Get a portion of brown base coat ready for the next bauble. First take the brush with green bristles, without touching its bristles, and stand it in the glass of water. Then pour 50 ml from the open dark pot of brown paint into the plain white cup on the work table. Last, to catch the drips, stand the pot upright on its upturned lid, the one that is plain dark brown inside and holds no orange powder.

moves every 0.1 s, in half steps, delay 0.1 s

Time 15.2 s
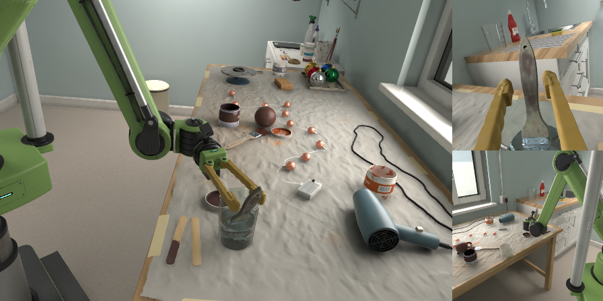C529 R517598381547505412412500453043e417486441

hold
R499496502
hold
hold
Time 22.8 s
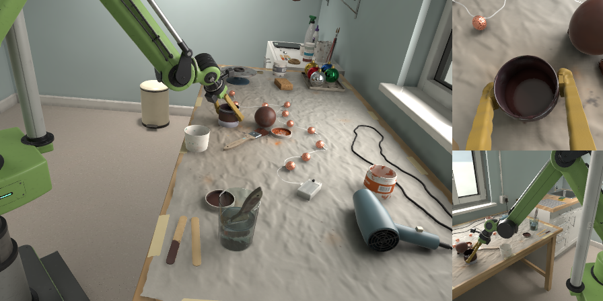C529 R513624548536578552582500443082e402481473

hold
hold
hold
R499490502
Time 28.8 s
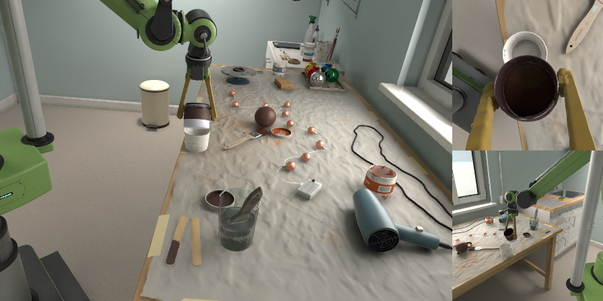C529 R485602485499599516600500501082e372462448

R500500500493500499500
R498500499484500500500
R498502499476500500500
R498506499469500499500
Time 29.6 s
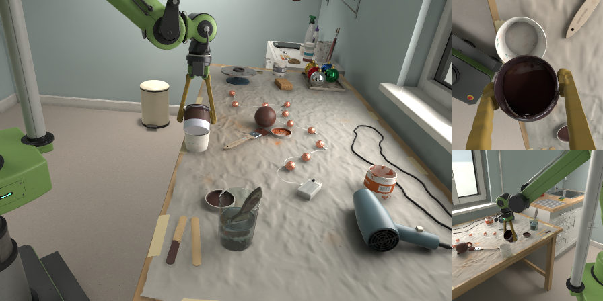C529 R485605484500599485600500501082e376464455

R499506502484500500500
R497502500489500501500
R499500502492500501500
R499500502490500499500
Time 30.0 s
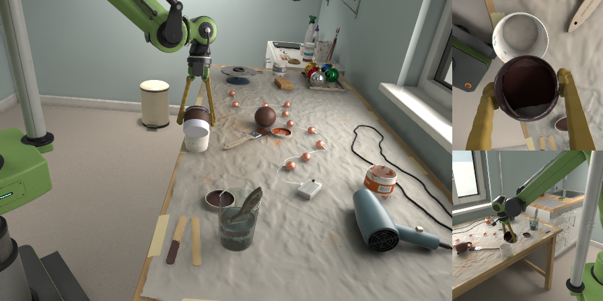C529 R485607484500597474600500501082e380466458

R499500502490500499500
R499500502490500499500
R499500502492500501500
R499498502492500501500
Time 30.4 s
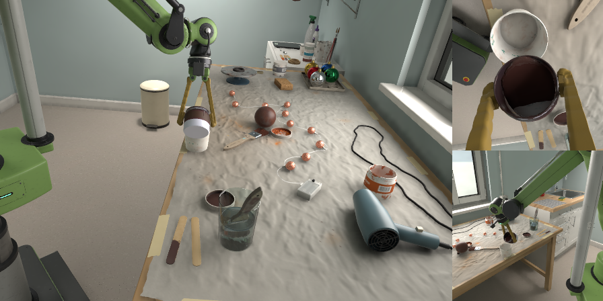C529 R485607484501595468600500501082e382467461

R499498502490500499500
R499500502490500499500
R497500503490500499500
R499500502490500499500
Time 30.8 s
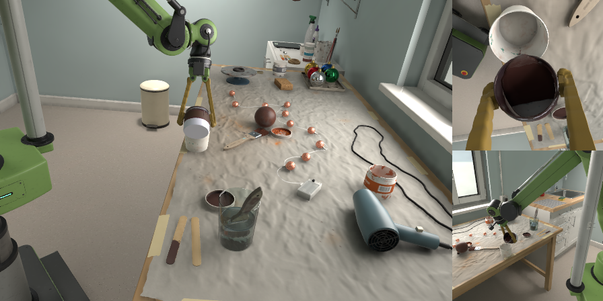C529 R485608484501592461600500501082e383468463

R499498502492500501500
R499498502490500502500
R497498503489500501500
R497498503490500499500
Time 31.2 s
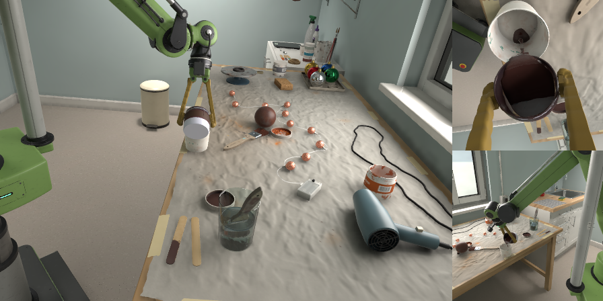C529 R485608484500589455600501501082e385470465

R497498503490500499500
R499498502490500499500
R500500503490500499500
R499498502492500501500
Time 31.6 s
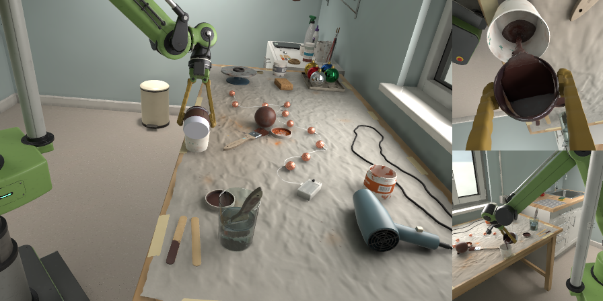C529 R485608484501586448600500501082e387471468

R497498503492500501500
R497498503490500499500
R499500502490500499500
R499500502
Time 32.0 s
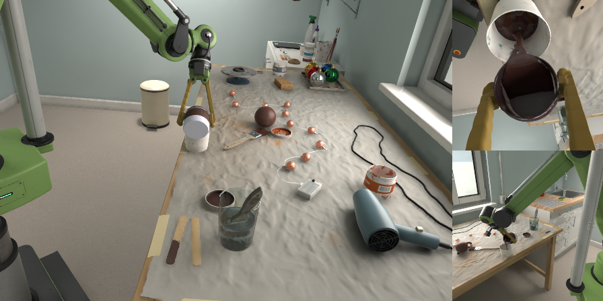C529 R485608484501582443600500501082e389473470

R499498502496500499500
R499496502496500499500
hold
hold
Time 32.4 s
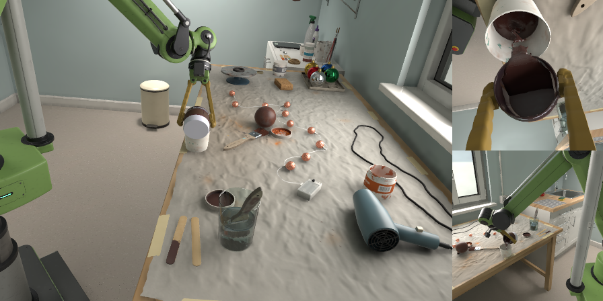C529 R485608484501580440600500501082e390474472

hold
hold
hold
hold
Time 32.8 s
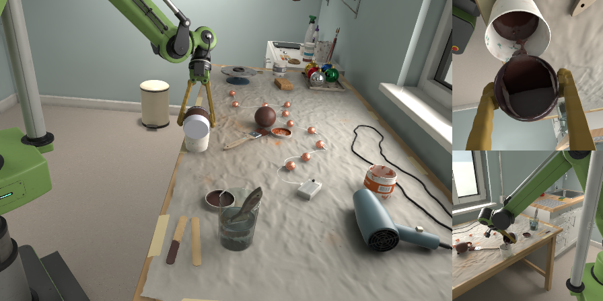C529 R485608484501580440600500501082e390474472

hold
hold
hold
hold
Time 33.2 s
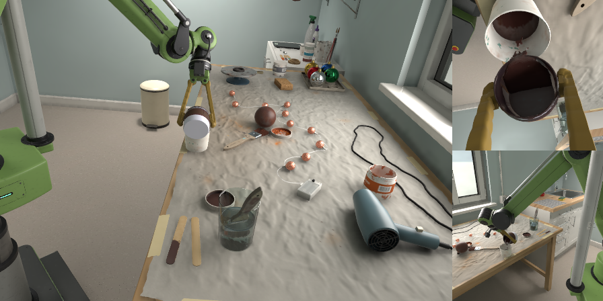C529 R485608484501580440600500501082e390474472

hold
hold
hold
hold
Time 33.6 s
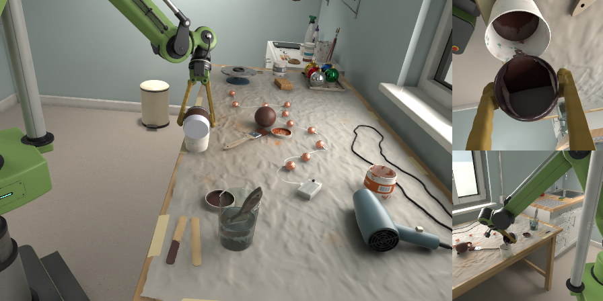C529 R485608484501580440600500501082e390474472

hold
hold
hold
hold
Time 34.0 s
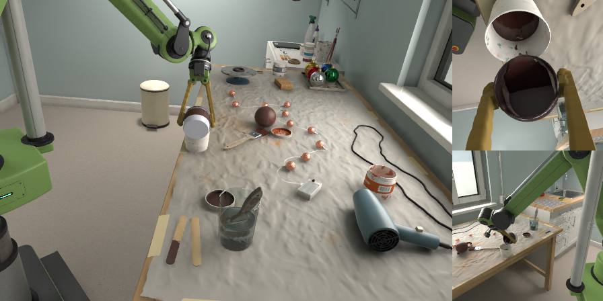C529 R485608484501580440600500501082e390474472

hold
hold
R497498503506500500500
R497496503513500501500
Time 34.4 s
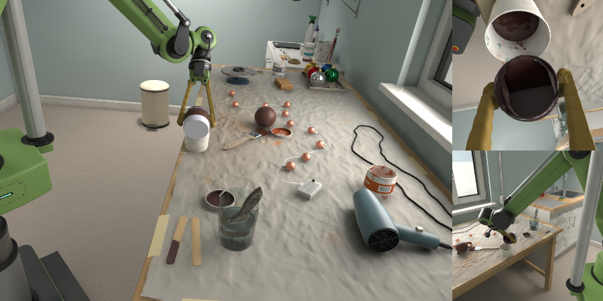C529 R485608484501580440600500501082e390474472

R499496502523500501500
R500496500531500501500
R500494500534500501500
R499492502534500501500
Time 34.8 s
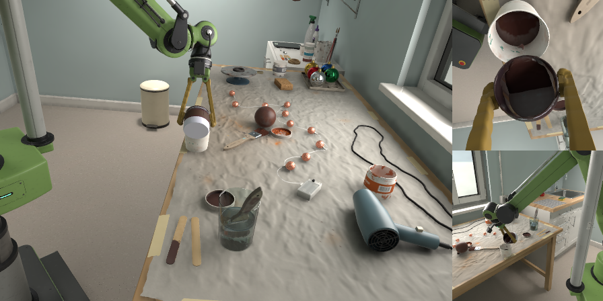C529 R485607484500590456600500501082e386470466

R497494503534500501500
R497492503533500499500
R499492504533500499500
R500492506534500501500
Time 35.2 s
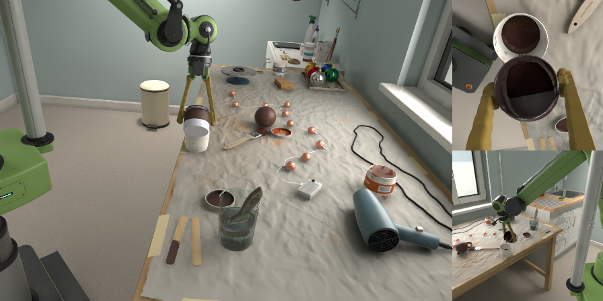C529 R485606484500598479600500501082e379466458

R499490504534500501500
R499490504534500501500
R500492503534500501500
R503494500534500501500
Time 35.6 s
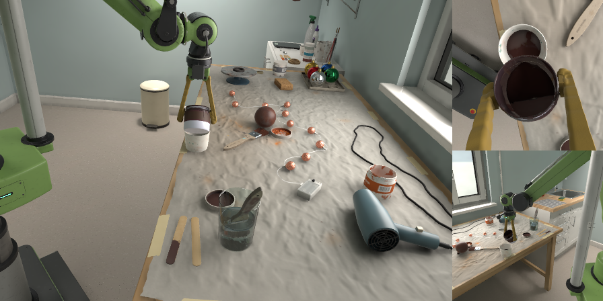C529 R485605485499600505600501502082e375463452

R505496497534500501500
R507496492534500501500
R511498488535500499500
R512500486535500499500
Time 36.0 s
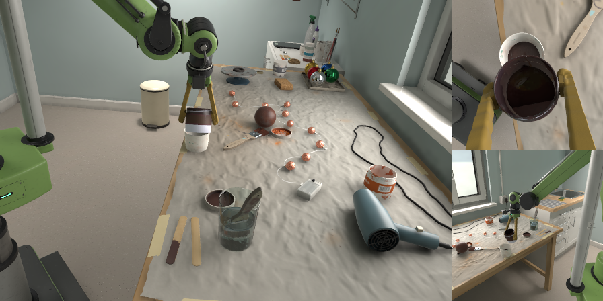C529 R487604484499595530600500502081e375463447

R513500482536502502500
R515498476534506501500
R522498466530514499500
R526500459525520498500
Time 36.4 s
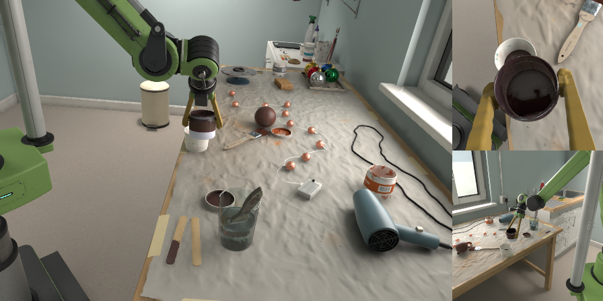C529 R490604479501584554600500498081e380465442

R529500451517528499500
R532498445508534499500
R530498444500536500500
R530500444497536500500
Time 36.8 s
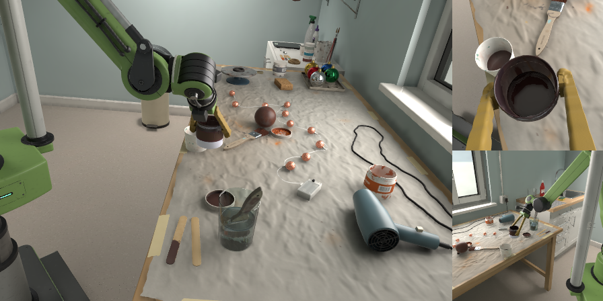C529 R497605468514577562597501477081e383466436

R530500444498538499500
R530498444500538500500
R529498443500538500500
R527498444498536499500
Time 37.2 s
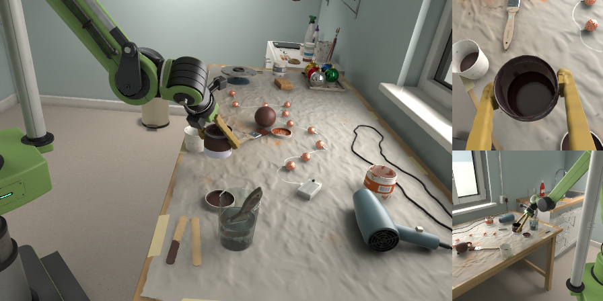C529 R503605455530577556587501451081e381465434

R529500443498536499500
R530498444497538500500
R530498444497538500500
R527498444498536499500
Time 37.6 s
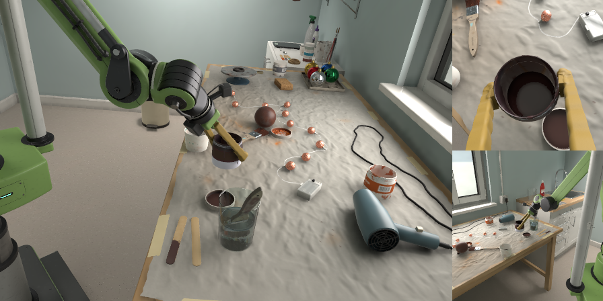C529 R510605443544578545571500429081e379464432

R525500450500532500500
R521498460500526500500
R515496471498520499500
R509498481498514499500
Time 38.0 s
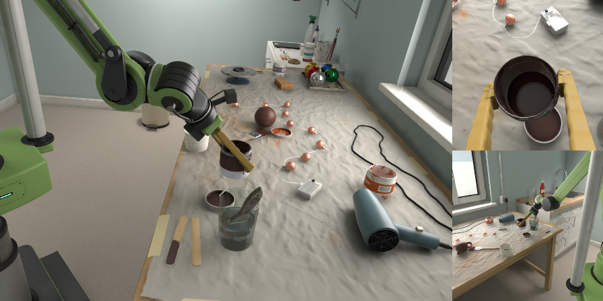C529 R515605432553578534554501416081e379464431

R504498493
hold
hold
hold
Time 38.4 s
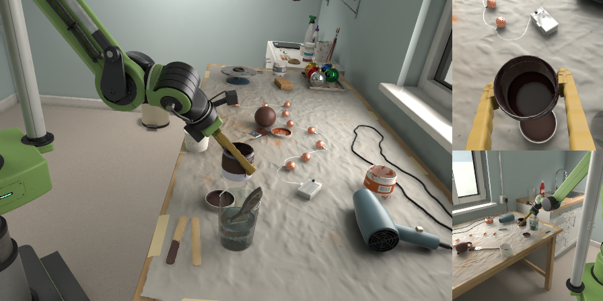C529 R516605430555578532550500414081e379464431

hold
hold
hold
hold
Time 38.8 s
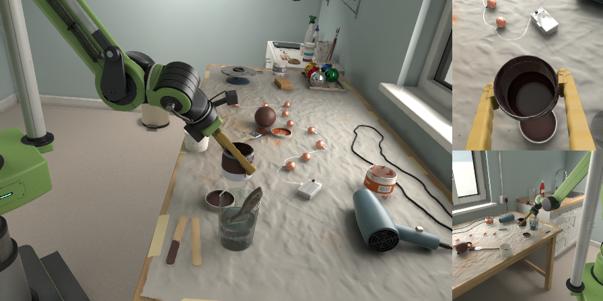C529 R516605430555578532550500414081e379464431

R491502498
R482508493
R471516488
R463526484
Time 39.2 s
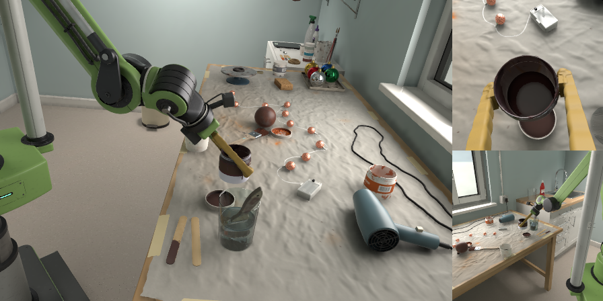C529 R514607429555577532550500414081e379464430

R466536487
R474542490
R484540494
R491532498
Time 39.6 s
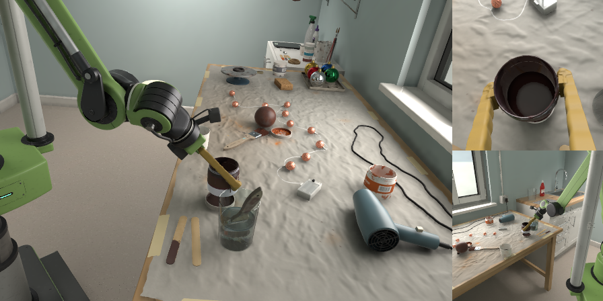C529 R507615426555577532550500414081e382465428

R497524500
R499518502
R499512502
R500506503
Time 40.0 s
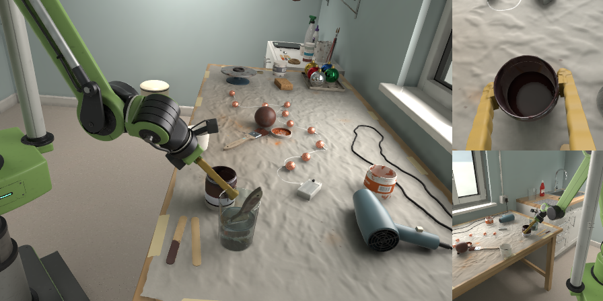C529 R507621426555577532550500414081e387468427

R497500503
hold
hold
hold
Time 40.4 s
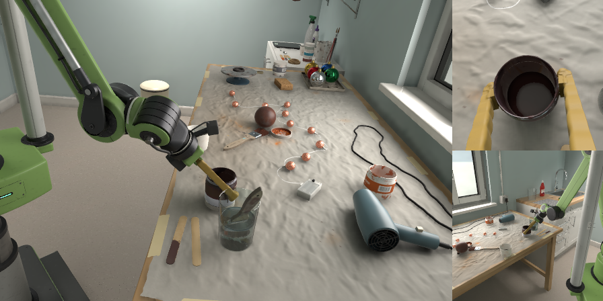C529 R507621426554578532550500414081e388468427

hold
hold
hold
hold
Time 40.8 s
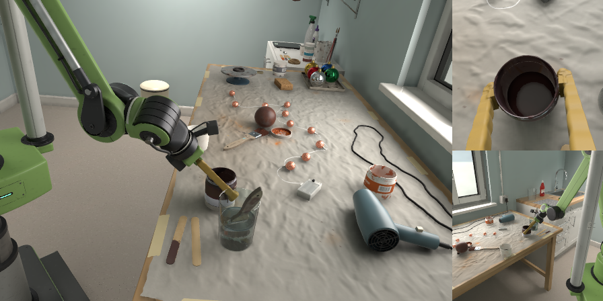C529 R507621426554578532550500414081e388468427

R499500502500500500514
hold
hold
hold
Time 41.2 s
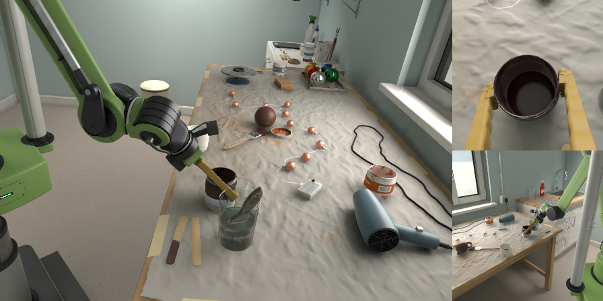C529 R507621426554578532550500414087e388468427

hold
hold
R499496502
R496490499
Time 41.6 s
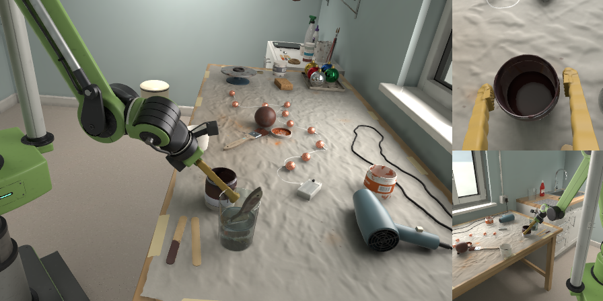C529 R507622426554578532550500414096e388468427

R490482496
R482470493
R476460487
R469446484
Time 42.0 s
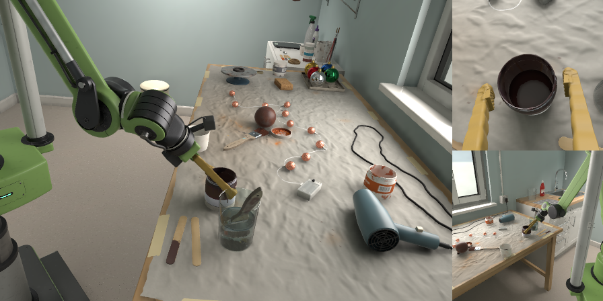C529 R504617425554578532550500414096e384466427

R463438481
R462434480
R465438480
R469448484
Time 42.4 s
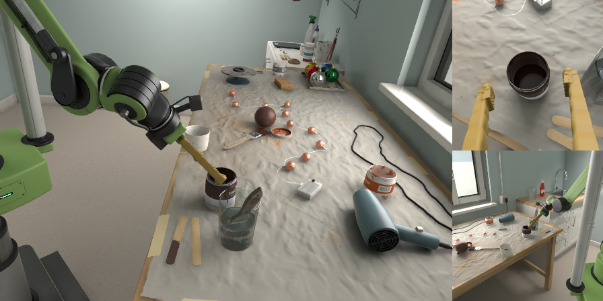C529 R497604420554578532550500414096e368461429

R475458489
R485472492
R490482496
hold
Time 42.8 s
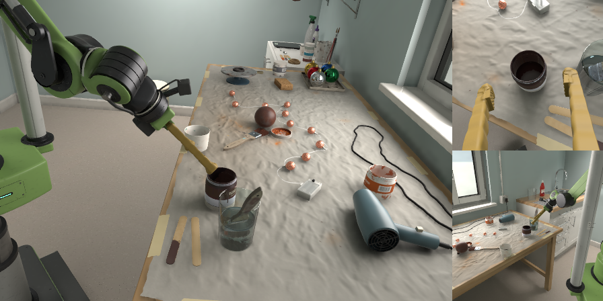C529 R492597417554578532550500414096e357458432

hold
hold
R499498502
hold
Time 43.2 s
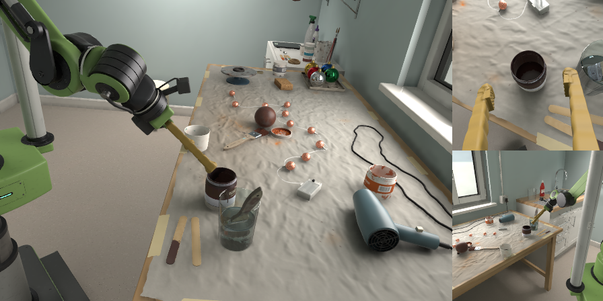C529 R492596417554578532550500414096e355458432

hold
hold
hold
hold
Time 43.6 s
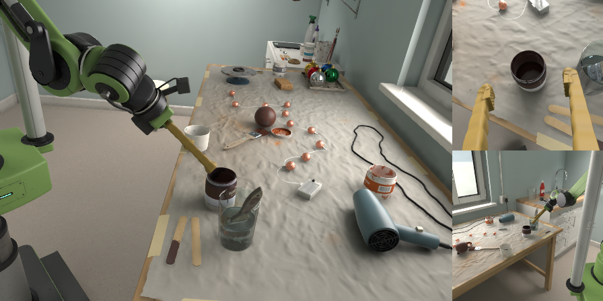C529 R492596417554578532550500414096e355458432

hold
hold
hold
hold
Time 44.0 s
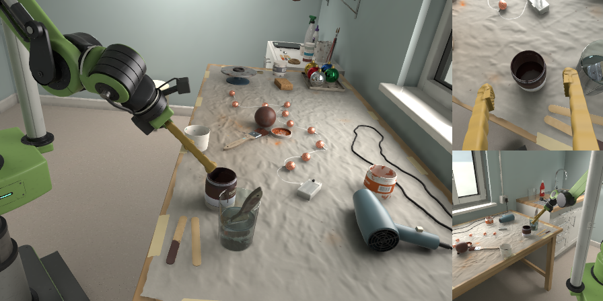C529 R492596417554578532550500414096e355458432

hold
hold
hold
hold
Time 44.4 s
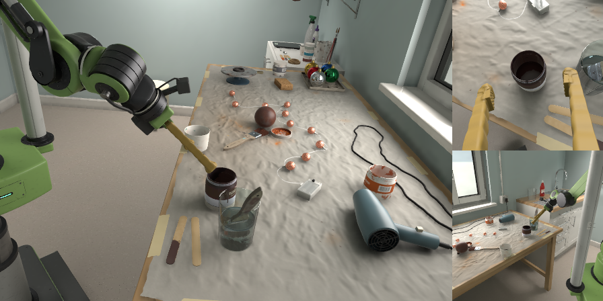C529 R492596417554578532550500414096e355458432

done
